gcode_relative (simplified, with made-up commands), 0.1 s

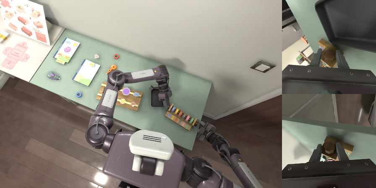R 357 -276 46, 51 49 -71, -86 20 -48, 39. L 411 -52 43, -58 -46 -67, 80 -19 -57, 39. Base. Camera 81 33 1151, 30 10 -95, 33 -94 1

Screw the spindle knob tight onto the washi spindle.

T1 G91 G1 X-0.6 Y-0.1 Z-0.3 A-1.3 B-4.3 C-0.4 S39.5
T2 G91 G1 X-0.2 Y-0.5 Z1.2 A0.7 B2.7 C0.1 S39.4
